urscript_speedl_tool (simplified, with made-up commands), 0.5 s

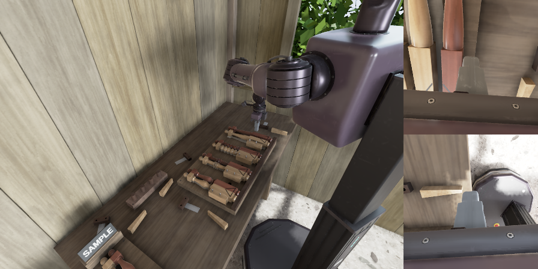R 513 615 985, 0 100 0, 84 0 -55, 0. L 281 669 952, 0 100 0, 56 0 83, 0. Base. Camera 1546, -4 59 81, 100 6 0

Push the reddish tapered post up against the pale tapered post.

right: speedl(in_tool([0.001, 0.000, 0.000, 0.00, 0.00, 0.00]), a=5)
right: rq_move(254)
left: speedl(in_tool([0.000, -0.003, 0.047, 0.00, 0.00, 0.00]), a=5)
left: rq_move(254)
set_base([0.000, 0.000, 0.000])
